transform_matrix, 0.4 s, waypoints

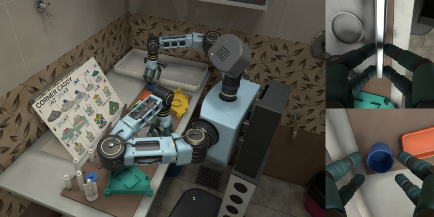R 555 -252 85, 0 0 -100, 0 100 0, 46, tips 19 -31 131, 19 31 131, -19 31 131, -19 -31 131. L 274 111 81, 0 -1 -100, -99 -14 0, 6, tips 19 11 130, 19 -11 130, -19 -11 131, -19 11 131. Base. Camera -134 835 904, 38 -68 -63, -85 -52 4
right matrix: -1.000 0.000 -0.002 0.555 0.000 1.000 -0.001 -0.252 0.002 -0.001 -1.000 0.085; gripper: 0.046; thumb: 0.019 -0.031 0.131; index: 0.019 0.031 0.131; middle: -0.019 0.031 0.131; ring: -0.019 -0.031 0.131
left matrix: 0.136 -0.991 0.001 0.274 -0.991 -0.136 -0.012 0.111 0.012 0.000 -1.000 0.081; gripper: 0.006; thumb: 0.019 0.011 0.130; index: 0.019 -0.011 0.130; middle: -0.019 -0.011 0.131; ring: -0.019 0.011 0.131
base: 0.000 0.000 0.000

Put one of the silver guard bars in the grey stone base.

right gripper: 0.047; index: 0.019 0.032 0.131; middle: -0.019 0.032 0.131; ring: -0.019 -0.032 0.131
left matrix: 0.136 -0.991 0.001 0.274 -0.991 -0.136 -0.011 0.110 0.011 0.000 -1.000 0.067; gripper: 0.000; thumb: 0.019 0.000 0.125; index: 0.019 0.008 0.121; middle: -0.019 0.008 0.122; ring: -0.019 -0.008 0.121
